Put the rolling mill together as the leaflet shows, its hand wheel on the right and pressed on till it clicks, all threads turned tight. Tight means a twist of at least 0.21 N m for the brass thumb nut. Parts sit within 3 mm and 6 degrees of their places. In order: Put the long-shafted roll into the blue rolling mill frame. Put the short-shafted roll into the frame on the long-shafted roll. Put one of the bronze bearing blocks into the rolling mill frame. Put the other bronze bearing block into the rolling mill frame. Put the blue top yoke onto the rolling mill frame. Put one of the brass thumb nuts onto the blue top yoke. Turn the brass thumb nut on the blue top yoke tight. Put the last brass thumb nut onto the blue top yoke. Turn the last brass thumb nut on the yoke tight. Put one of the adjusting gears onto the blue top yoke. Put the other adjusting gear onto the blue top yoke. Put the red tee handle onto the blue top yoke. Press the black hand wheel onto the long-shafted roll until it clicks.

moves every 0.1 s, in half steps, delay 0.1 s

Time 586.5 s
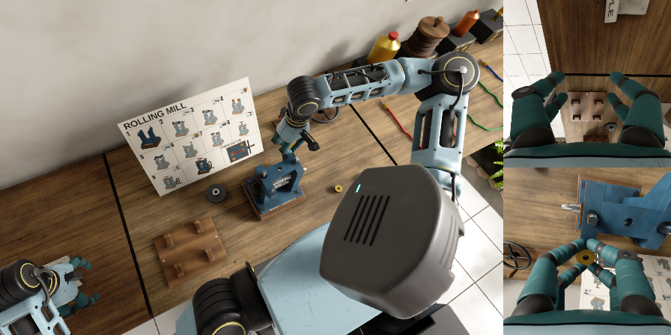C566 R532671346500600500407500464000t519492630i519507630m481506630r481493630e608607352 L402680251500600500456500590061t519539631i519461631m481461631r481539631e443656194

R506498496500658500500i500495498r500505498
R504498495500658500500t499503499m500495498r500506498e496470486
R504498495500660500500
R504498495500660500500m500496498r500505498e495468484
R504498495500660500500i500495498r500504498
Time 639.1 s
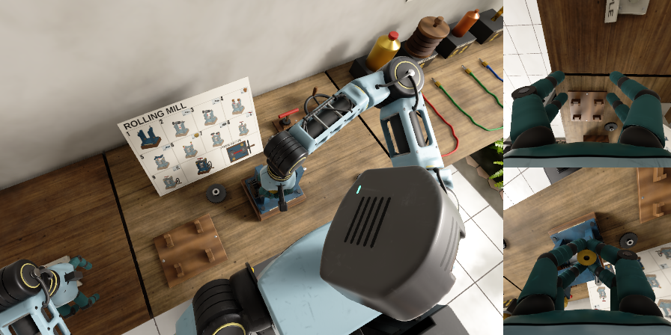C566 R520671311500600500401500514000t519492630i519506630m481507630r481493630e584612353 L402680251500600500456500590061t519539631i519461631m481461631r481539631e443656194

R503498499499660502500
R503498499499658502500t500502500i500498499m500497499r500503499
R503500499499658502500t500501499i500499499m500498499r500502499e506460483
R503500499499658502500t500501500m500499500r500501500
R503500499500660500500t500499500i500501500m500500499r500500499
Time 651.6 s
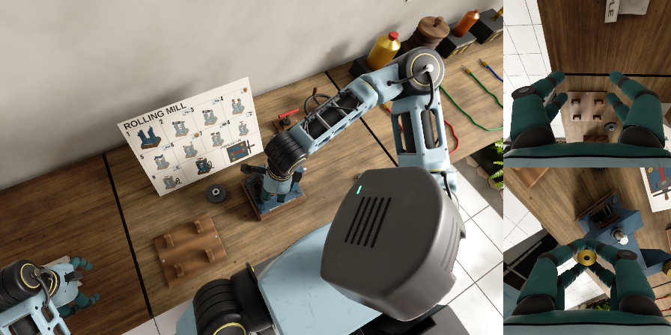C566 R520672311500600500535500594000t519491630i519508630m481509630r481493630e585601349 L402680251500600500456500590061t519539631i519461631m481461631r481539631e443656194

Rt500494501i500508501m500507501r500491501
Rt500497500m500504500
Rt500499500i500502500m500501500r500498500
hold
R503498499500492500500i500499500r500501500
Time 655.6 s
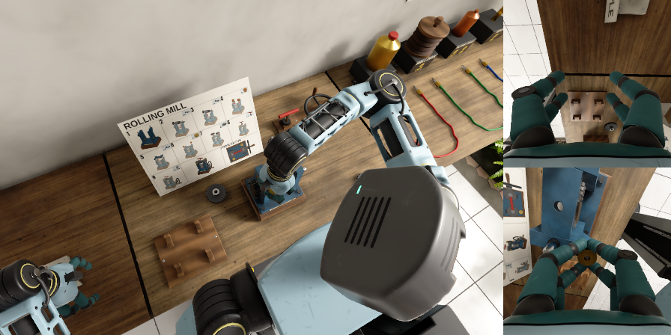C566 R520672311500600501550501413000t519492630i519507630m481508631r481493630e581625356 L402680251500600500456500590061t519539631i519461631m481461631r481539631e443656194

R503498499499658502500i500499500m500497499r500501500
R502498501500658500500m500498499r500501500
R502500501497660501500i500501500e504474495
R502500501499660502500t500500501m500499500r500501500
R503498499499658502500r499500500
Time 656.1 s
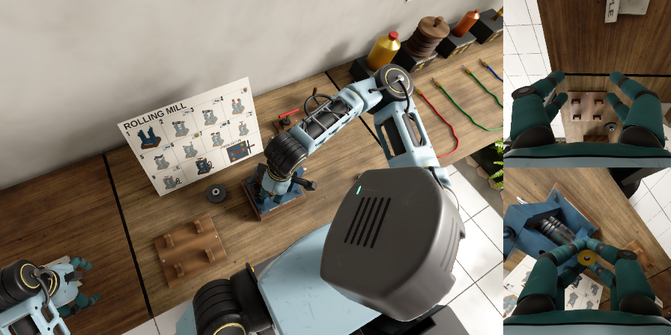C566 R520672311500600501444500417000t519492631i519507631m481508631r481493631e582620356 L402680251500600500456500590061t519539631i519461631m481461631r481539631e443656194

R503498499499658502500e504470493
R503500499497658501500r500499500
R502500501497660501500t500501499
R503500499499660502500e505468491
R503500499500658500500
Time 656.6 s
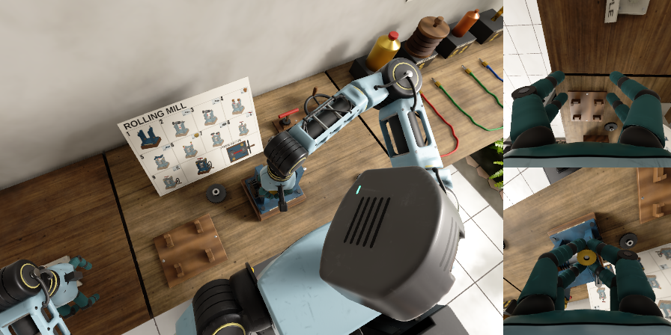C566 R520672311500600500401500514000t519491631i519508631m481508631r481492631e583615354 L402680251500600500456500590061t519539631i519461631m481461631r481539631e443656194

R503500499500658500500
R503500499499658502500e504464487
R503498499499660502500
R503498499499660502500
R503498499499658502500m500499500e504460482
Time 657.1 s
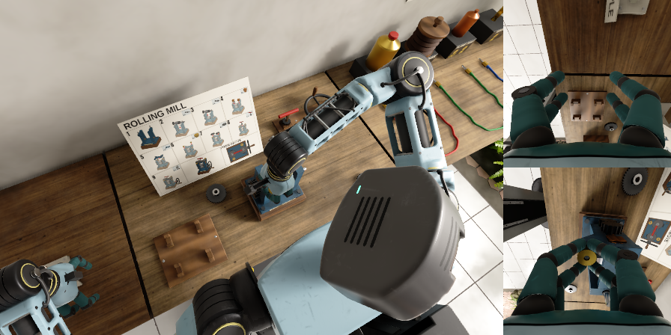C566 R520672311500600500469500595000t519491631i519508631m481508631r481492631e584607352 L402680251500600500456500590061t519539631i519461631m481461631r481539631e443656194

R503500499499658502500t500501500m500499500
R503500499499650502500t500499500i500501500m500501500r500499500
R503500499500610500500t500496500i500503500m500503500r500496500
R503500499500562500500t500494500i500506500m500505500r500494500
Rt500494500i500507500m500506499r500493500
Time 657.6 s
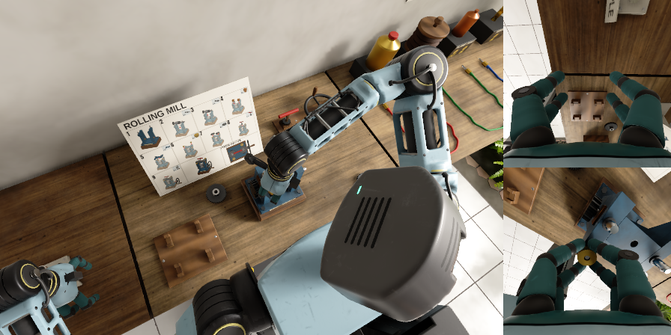C566 R520672311500600500555500583006t519488631i519510631m481512632r481489631e585601349 L402680251500600500456500590061t519539631i519461631m481461631r481539631e443656194

Rt500497500i500507500m500506499r500494500
Ri500503500m500503499r500497500
Rm500501500r500500501
R503498499500472500500m500499500
R503498499500426500500r500501500e498516508
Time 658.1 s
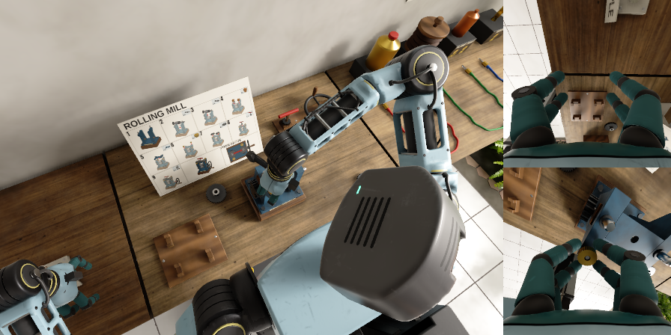C566 R520672311500600500555500583015t519485631i519516631m481516631r481485631e585601349 L402680251500600500456500590061t519539631i519461631m481461631r481539631e443656194

R502498501500382500500
R502500501500358500500
R504500501502348501500e494536517
R504500499502346501500
R503500499500344500500
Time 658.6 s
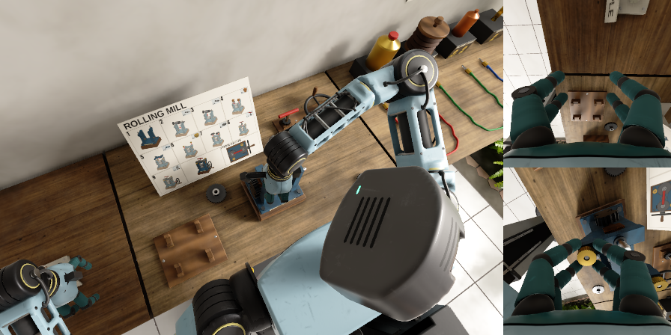C566 R520672312500600501467499594015t519485631i519516631m481515631r481485631e584607352 L402680251500600500456500590061t519539631i519461631m481461631r481539631e443656194

R503500499501344498500e494534513
R503500499501344498500
R503500499500344500500
R503498499500344500500e495530509
R503498499500344500500
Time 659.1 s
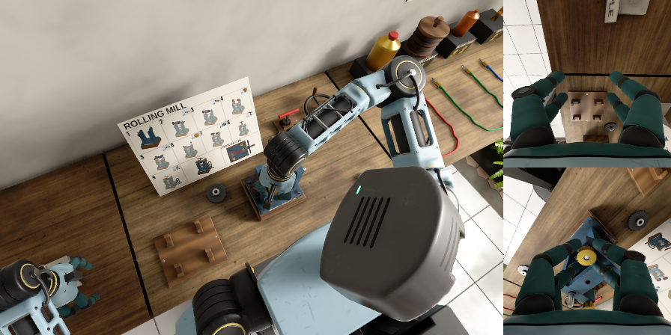C566 R520672311500600500401500513015t519485631i519516631m481515631r481485631e583615354 L402680251500600500456500590061t519539631i519461631m481461631r481539631e443656194

R503500499500344500500
R503500499501344498500
R503500499503344499500e491522503
R503500499502344501500
R503500499500344500500
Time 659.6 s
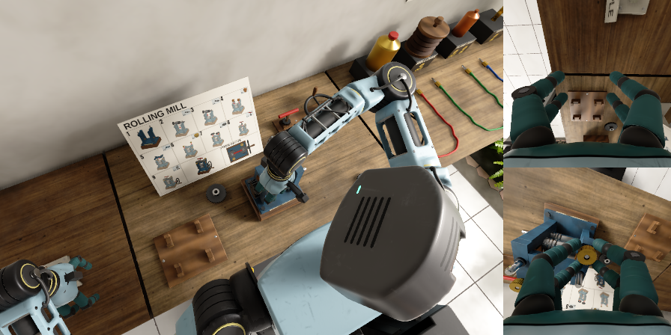C566 R520672311500600500443500418015t519485631i519516631m481515631r481485631e582620356 L402680251500600500456500590061t519539631i519461631m481461631r481539631e443656194

R504500499500344500500
R503500499500344500500e493522502
R504500499502344501500
R503498499502344501500
R503498499502344501500
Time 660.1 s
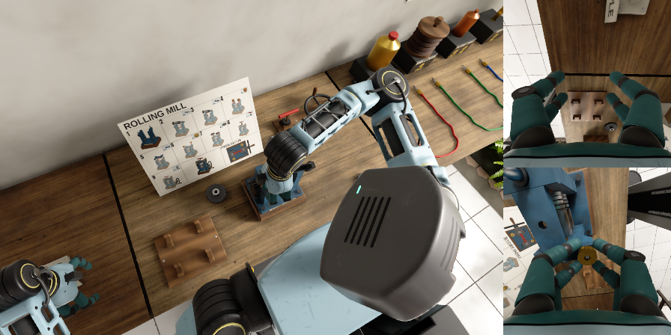C566 R520672311499600500548500412015t519485631i519516631m481515631r481485631e582625356 L402680251500600500456500590061t519539631i519461631m481461631r481539631e443656194

R503500499503344499500t500505500i500496500m500496500r500504500e495518503
R503500499503344499500
R503500499502344501500t500505500m500496500r500504500
R503500499500346500500i500496500m500496500r500503500
Rt500502499i500497499m500497499r500503499
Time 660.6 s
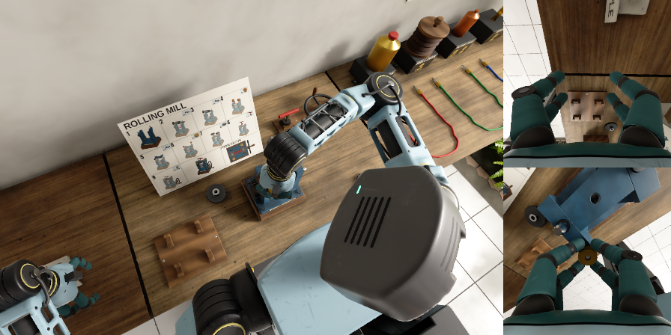C566 R520672311500600500600500502005t519490631i519512631m481511631r481489631e580630357 L402680251500600500456500590061t519539631i519461631m481461631r481539631e443656194

R504500499500488500500t500505498i500492497m500492497r500508497
R504500499500574500500t500508496i500488494m500488494r500513494e501484498
R503498499500626500500i500490496m500490496r500510496
R503498499500644500500t500507497i500491496m500489495r500510495
R503498499499650502500i500491496
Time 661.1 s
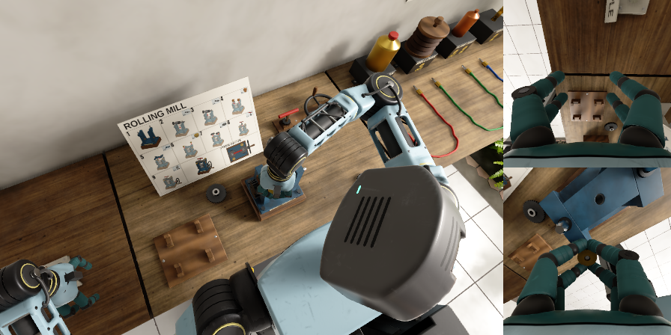C566 R520672311500600500595500468000t519494629i519506629m481507629r481494629e581628357 L402680251500600500456500590061t519539631i519461631m481461631r481539631e443656194

R503498499499650502500
R503498499499650502500r500509496e503476497
R503498499500650500500
R503498499500650500500
R503498499500652500500
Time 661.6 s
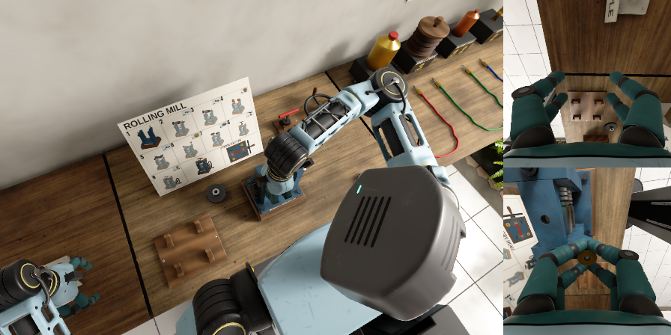C566 R520673311500600501519501402000t519494629i519506629m481507629r481495629e582624356 L402680251500600500456500590061t519539631i519461631m481461631r481539631e443656194

R503498499499652502500t499505498i500492497m500491496e504472495
R503498499499652502500r500508496
R503498499499650502500i500493497
R503498499497650501500
R502498501497650501500t500503499i500495498m500492497r500507497e504472493
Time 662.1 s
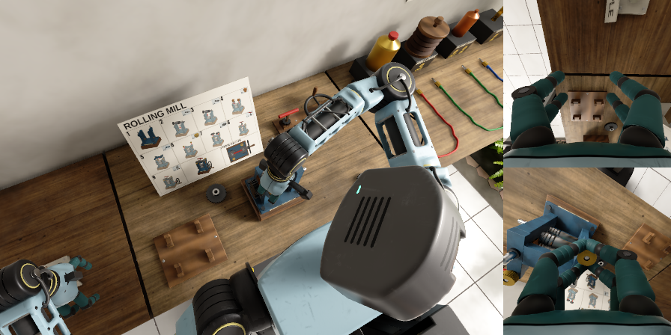C566 R520673311500600501424500435000t519495629i519504628m481507629r481494629e582619355 L402680251500600500456500590061t519539631i519461631m481461631r481539631e443656194

R502498501497650501500i500497499m500494498r500506498
R502498501500650500500t500502500i500498499r500505498
R503498499500650500500t499501500i500499500m500496499r500504499
R503498499500650500500t499500500i500499500m500497499r500503499
R503498499499650502500t499499500i500501500m500498499r500502499e506466489
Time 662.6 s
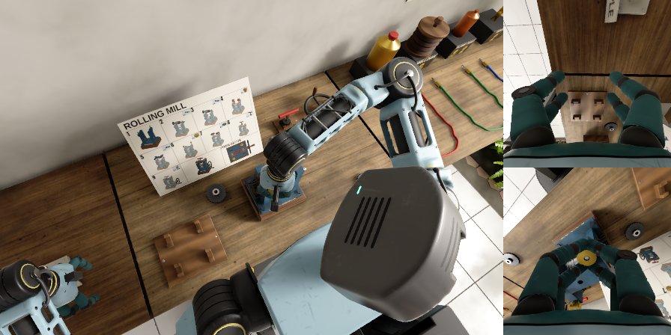C566 R520672311500600500406500534000t519495630i519505629m481507630r481494630e583614354 L402680251500600500456500590061t519539631i519461631m481461631r481539631e443656194

R503498499499652502500i500502501m500499500r500501500
R503498499499652502500t500499501r500500501
R503498499499652502500i500502501m500499500
R503498499499650502500t500498501i500503501m500500499r500499500e505464485
R503500499500650500500t500495500i500505501m500503500r500496500
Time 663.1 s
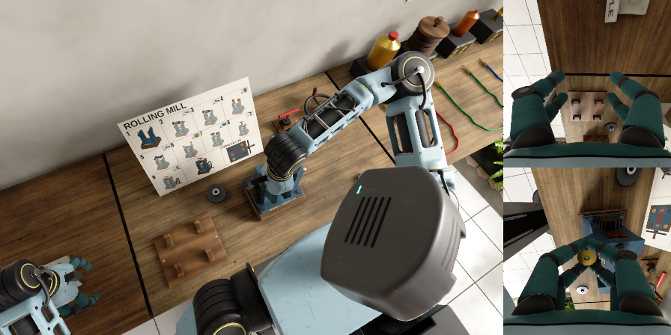C566 R520672311500600500485500599000t519493631i519506630m481508631r481494631e584607352 L402680251500600500456500590061t519539631i519461631m481461631r481539631e443656194

R503500499500624500500t500493500i500508501m500506500r500492500
R503500499500580500500t500493501i500508501m500506501r500491501
Rt499495501i500507501m500506501r500492501
Rm500503500
Rt500499500i500501500r500499500
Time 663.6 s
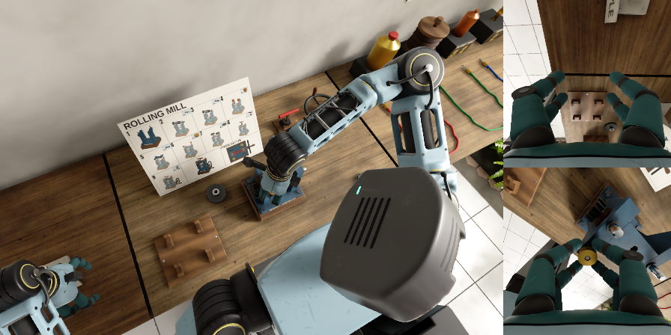C566 R520672311500600500539500592014t518485631i519515631m481515631r481485631e585603350 L402680251500600500456500590061t519539631i519461631m481461631r481539631e443656194

hold
R503498499502492501500
R503498499502452501500
R502498501500406500500e495520509
R504498501501370498500
R504498501501354498500
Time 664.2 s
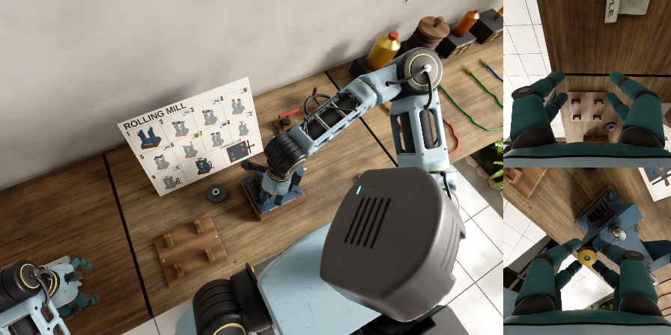C566 R520672311500600500510500599014t519485631i519515631m481515631r481485631e584606351 L402680251500600500456500590061t519539631i519461631m481461631r481539631e443656194

R504500499500348500500
R503500499498348499500e494536513
R503500499500348500500
R503500499500348500500
R503500499500346500500
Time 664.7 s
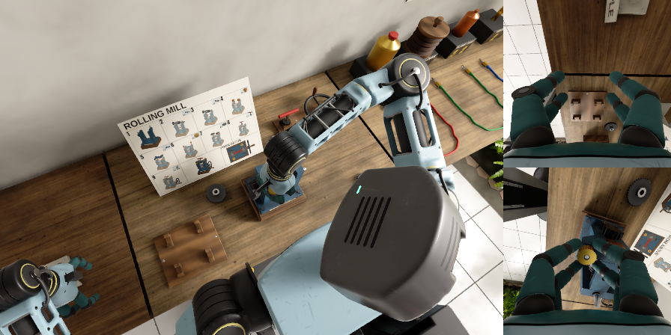C566 R520672312500600500418500558014t519485631i519515631m481515631r481485631e584613354 L402680251500600500456500590061t519539631i519461631m481461631r481539631e443656194

R503500499501348498500e493528508
R503500499501348498500
R503500499501348498500
R503500499500348500500e494526504
R503500499500348500500
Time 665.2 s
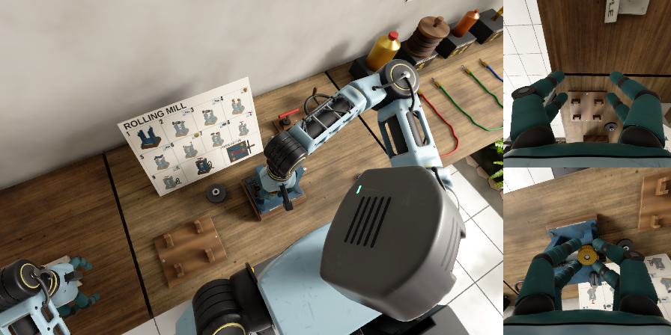C566 R520672311500600500410500456014t519485631i519515631m481515631r481485631e582619355 L402680251500600500456500590061t519539631i519461631m481461631r481539631e443656194

R503500499500348500500
R503498499500346500500
R503500499500346500500e493520502
R503500499500348500500
R504500499501348498500
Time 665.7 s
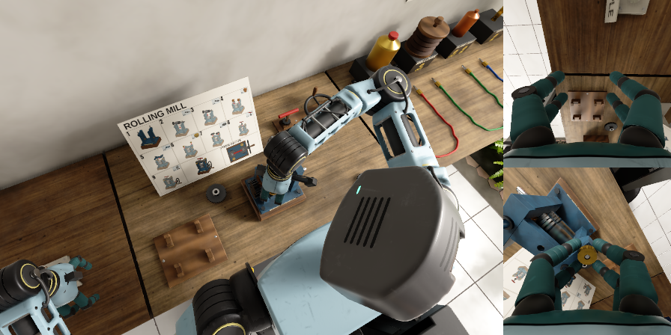C566 R520672312500600500497500400014t519485631i519515631m481515631r481485631e582624356 L402680251500600500456500590061t519539631i519461631m481461631r481539631e443656194

R503498499502348501500t500494500i500506500m500506500r500494500
R503498499502348501500t500490500i500510500m500510500r500490500
R503500499500348500500e496514501
R504500499500348500500
R503500499500346500500
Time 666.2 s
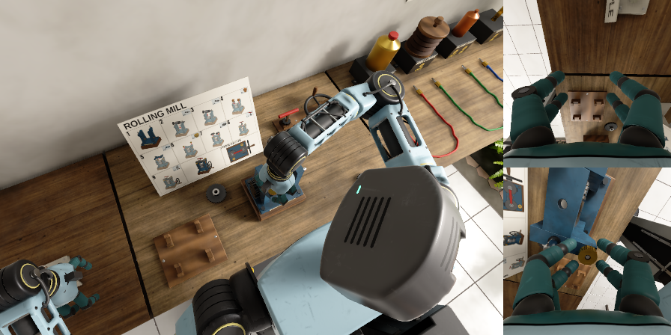C566 R520672311500600500586500449031t519476631i519524631m481524631r481476631e581628357 L402680251500600500456500590061t519539631i519461631m481461631r481539631e443656194

R503500499500346500500
R503500499500354500500
R506498496498396499500
R507498492496442499500
R511496487492478498500
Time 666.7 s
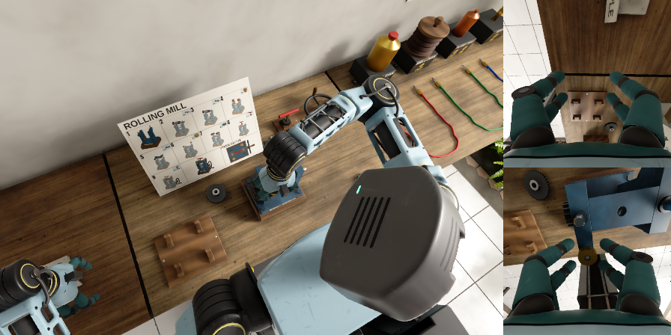C566 R520672311501600500591500541034t519475631i519525631m481525631r481475631e580632357 L402680251500600500456500590061t519539631i519461631m481461631r481539631e443656194

R512496483489494494500
R512496481489500494500
R511498485491502495500
R507498490
R506498496496500499500
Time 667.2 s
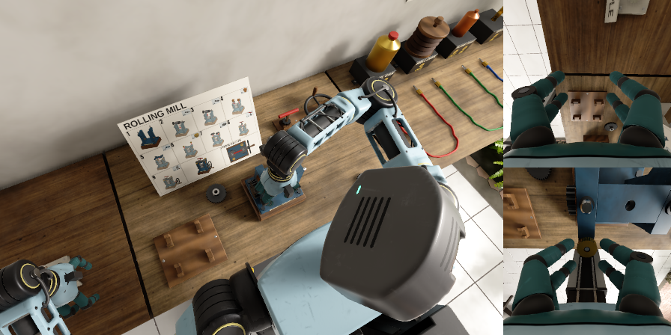C566 R522672308504600494589500545034t519475631i519525631m481525631r481475631e580633357 L402680251500600500456500590061t519539631i519461631m481461631r481539631e443656194

hold
hold
R503500499
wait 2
R503500497
Rt500512500i500488500m500489500r500512500
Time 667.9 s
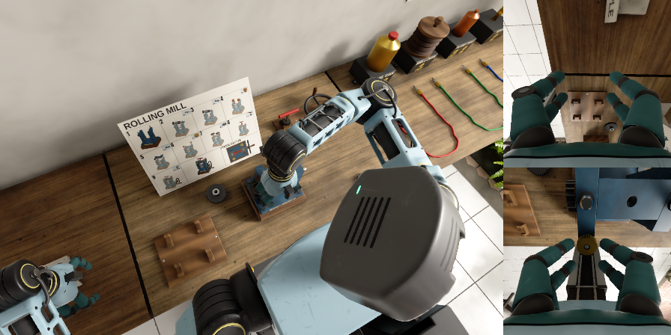C566 R522672308504600492589500545034t519475631i519525631m481525631r481475631e580633357 L402680251500600500456500590061t519539631i519461631m481461631r481539631e443656194

hold
Rt500508500i500489500m500489500r500511500
Rt500500499i500500499m500495500
Rt500505498i500495498m500499500r500501499
Rt500517494i500477491m500484493r500517492
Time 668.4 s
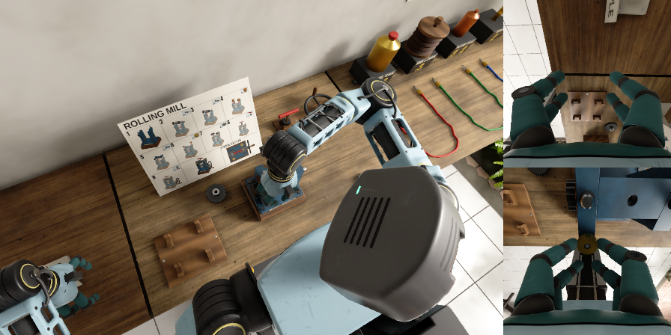C566 R522672307504600492589500545024t519480632i519521632m481514631r481487631e580633357 L402680251500600500456500590061t519539631i519461631m481461631r481539631e443656194

Rt500528487i500462479m500470481r500531480
Rt500534480i500454468m500463471r500537471
R503500499500510500500t500532482i500456470m500471478r500529478
R501498498500528500500t500530484i500457472m500472480r500527480e502492501
R499498497500544500500m500473480
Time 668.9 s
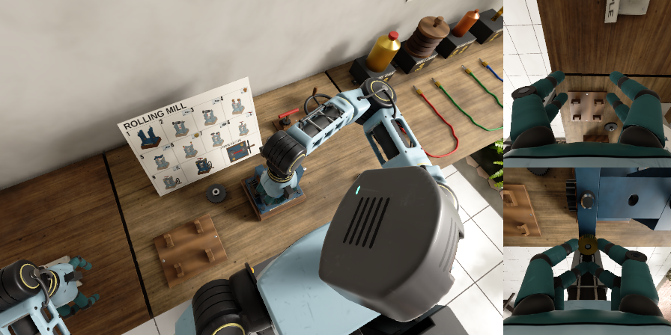C566 R522672307504600492591500541020t519483631i519519632m481505627r481496627e580633357 L402680251500600500456500590061t519539631i519461631m481461631r481539631e443656194

R497498497500554500500
R497498497500558500500
R497498497499556502500
R498498499501552503500
R498498499502550501500
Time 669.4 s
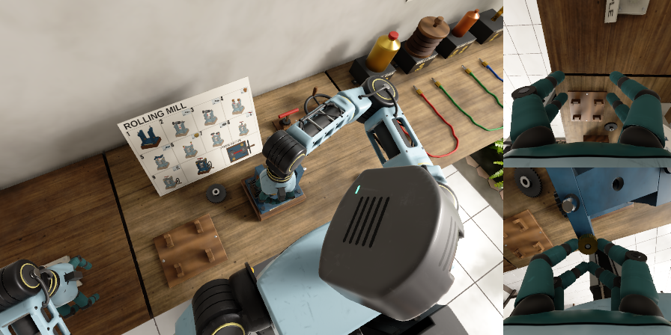C566 R520672307501600491600500505020t519483631i519519632m481506627r481496627e580632357 L402680251500600500456500590061t519539631i519461631m481461631r481539631e443656194

R498498499500550500500e501486498
R498498499500550500500
R498498499499548502500
R498498499500542500500
R501498498500530500500
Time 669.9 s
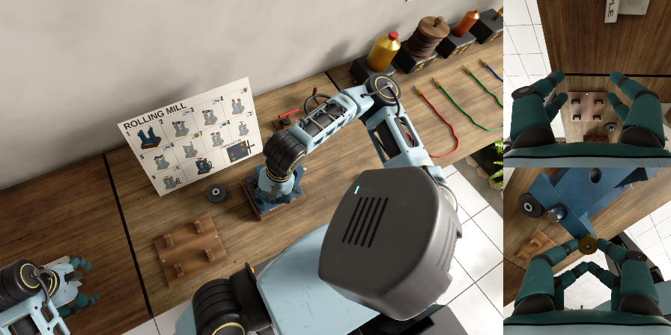C566 R519672307498600491596500473020t518483631i519519632m481506627r481496627e581630357 L402680251500600500456500590061t519539631i519461631m481461631r481539631e443656194

R503498499500518500500
hold
hold
hold
R503498497500510500500
R503498499502518501500
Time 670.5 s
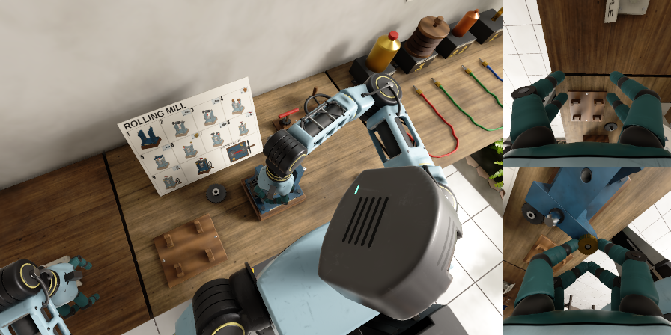C566 R518672307498600491594499466020t518483631i519519632m481506627r481496627e581629357 L402680251500600500456500590061t519539631i519461631m481461631r481539631e443656194

R501498498502528501500
R501498498499536502500
R499498496499534502500
R499498496499530502500
R500498494500520500500
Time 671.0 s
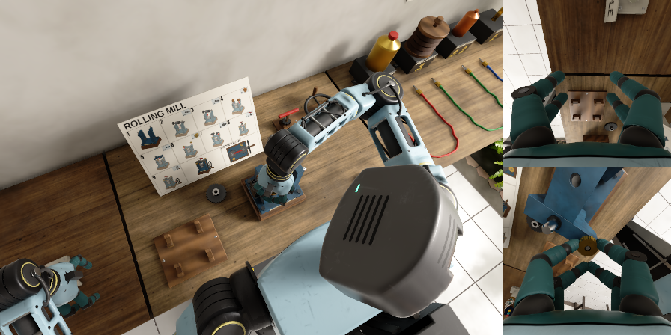C566 R518672308496600492586500449019t519483631i519519631m481506627r481496627e581629357 L402680251500600500456500590061t519539631i519461631m481461631r481539631e443656194

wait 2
Rt500529485i499458472m500473481r500527481
R501498492i499458472
Ri499458472
Rt500516494i500476490m500485492r500515492
Rt501500500i500501500m500500499r500500499
Rt500498500i500502500m500502500r500498500
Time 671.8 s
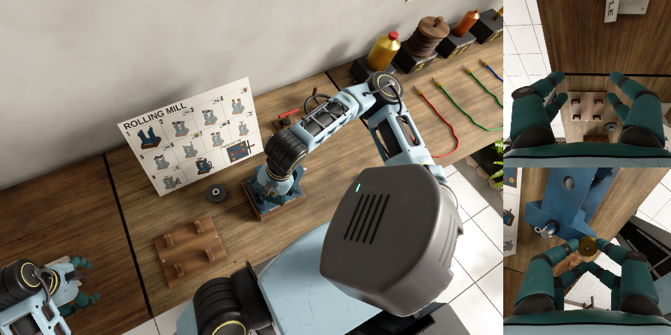C566 R518672309496600493583500444020t518482631i519519631m481506627r481496627e581628357 L402680251500600500456500590061t519539631i519461631m481461631r481539631e443656194

Rt500497500i500504500m500504500r500496500
Rt500493499i500507499m500511501r500488501
Rt500493499m500513502r500485502
Ri500503500m500512503r500486503
Rt500499500m500509502r500491502
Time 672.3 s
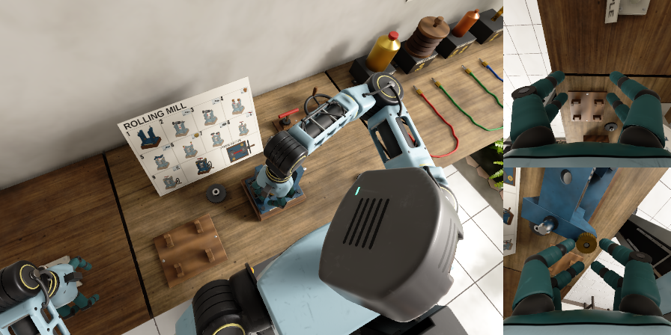C566 R518672307496600493583500444036t518474631i519526631m481518629r481483629e581629357 L402680251500600500455500590061t519539631i519461631m481461631r481539631e443656194

Rt500502500i500499500r500494502
hold
Rm500502501
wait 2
R505500504503500499500
R506500506505500497500
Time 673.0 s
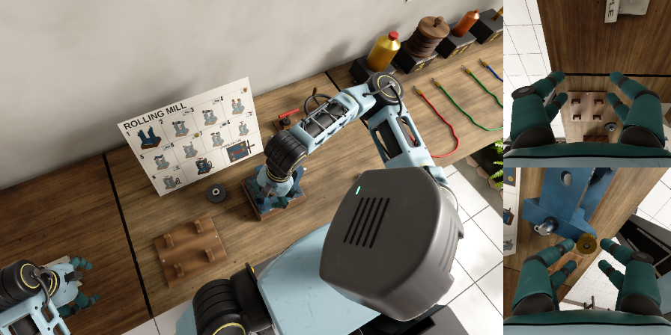C566 R518672308496600493583500444035t518475631i519526631m481525631r481476631e581628357 L402680251500600500456500590061t519539631i519461631m481461631r481539631e443656194

R511502512508500496500
R514502515510500495500
R514504515511500493500
R513502513508492494500
R508502507505454497500
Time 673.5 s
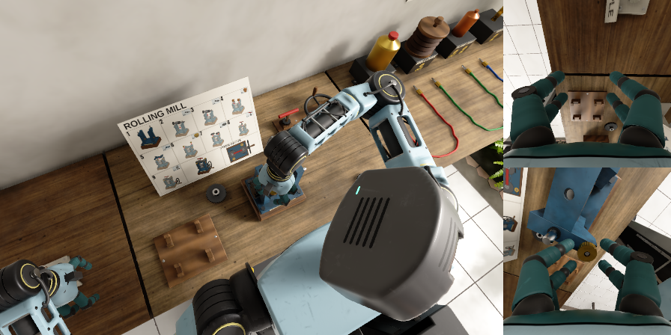C566 R520672311499600499583500444035t518475631i519526631m481525631r481476631e581627356 L402680251500600500456500590061t519539631i519461631m481461631r481539631e443656194

R506500502503408499500e497506501
R504500499502372501500
R504500499500366500500
R504498495498400499500
R505498491496444501500
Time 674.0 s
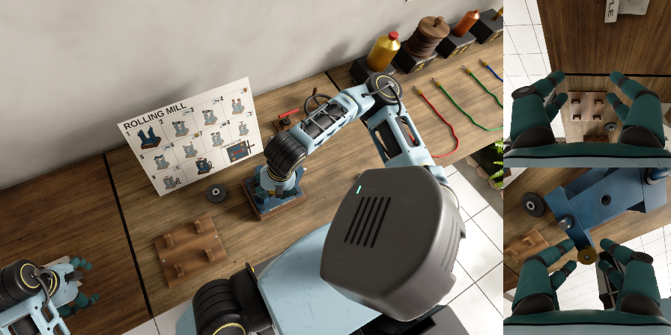C566 R520672311501600499599500514034t518475631i519526631m481525631r481475631e580630357 L402680251500600500456500590061t519539631i519461631m481461631r481539631e443656194

R507496485492478499500
R509496480488494498500
R509496480489500496500
R507496483490500497500
hold
